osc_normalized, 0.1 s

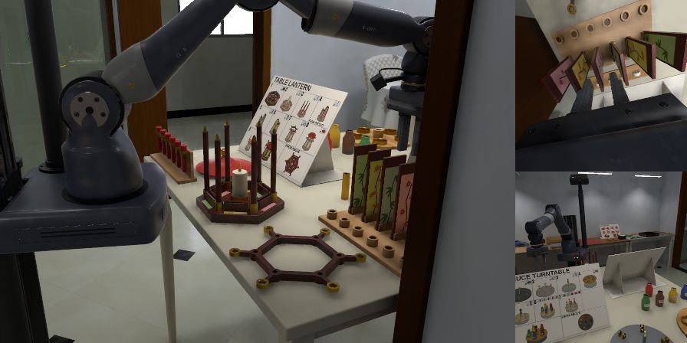R 680 -37 218, -1 0 -100, -28 96 1, 30. Base. Camera 216 -892 483, 16 93 -33, 99 -16 1

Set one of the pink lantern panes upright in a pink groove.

[0.009, -0.010, -0.007, 0.000, 0.000, 0.000, 0.46, 0.000, 0.000, 0.000]
